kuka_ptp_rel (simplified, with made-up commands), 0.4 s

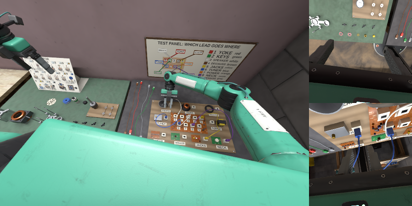R joints 68 5 -97 58 109 -101 -129, 511 -2 122, -69 -8 -72, 6 -100 4, 30. L joints -47 82 72 112 94 -115 15, 378 582 466, 0 0 -100, 0 -100 0, 110. Torso joints 809. Base. Camera 123 18 766, 52 11 -85, 20 -98 0

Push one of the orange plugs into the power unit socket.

R: PTP_REL {A1 6.42, A2 6.78, A3 -0.37, A4 10.31, A5 4.47, A6 -2.71, A7 23.92}
